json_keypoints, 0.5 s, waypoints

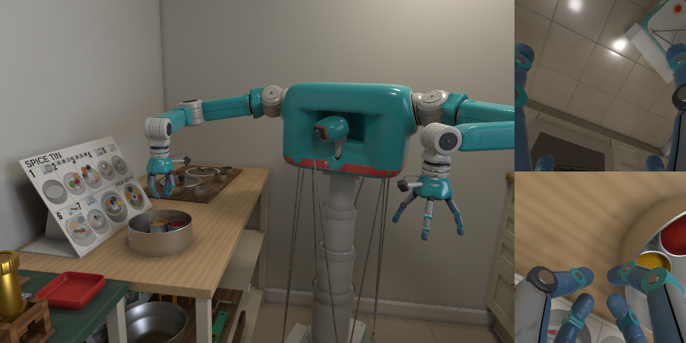R 460 -472 114, -1 -1 -100, 99 12 -1, 21, tips 0 -17 123, 17 0 123, 0 17 123, -17 0 123. L 375 309 147, 0 0 -100, 0 -100 0, 126, tips 0 73 123, 73 0 123, 0 -73 123, -73 0 123. Base. Camera 1304 321 492, -86 -45 -26, -47 88 2
{"right": {"points": [461.0, -470.7, 233.7, 439.7, -474.8, 113.9, 480.0, -470.0, 113.5], "thumb": [0.0, -16.8, 122.8], "index": [17.4, 0.0, 122.8], "middle": [0.0, 17.2, 123.1], "ring": [-16.7, 0.0, 122.9]}, "left": {"points": [375.6, 309.3, 267.4, 375.4, 236.2, 147.4, 375.3, 382.3, 147.4], "thumb": [0.0, 72.7, 123.1], "index": [72.8, 0.0, 123.1], "middle": [0.0, -72.8, 123.1], "ring": [-72.8, 0.0, 123.1]}, "base": [0.0, 0.0, 0.000]}

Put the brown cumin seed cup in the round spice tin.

{"right": {"points": [394.4, -522.7, 207.0, 373.2, -526.5, 87.2, 413.5, -520.4, 86.8], "thumb": [0.0, -16.9, 122.8], "index": [17.6, 0.0, 122.7], "middle": [0.0, 17.4, 123.1], "ring": [-16.9, 0.0, 122.9]}, "left": {"points": [375.5, 309.5, 267.4, 375.5, 236.5, 147.4, 375.4, 382.6, 147.4]}, "base": [-0.1, 0.0, 0.000]}
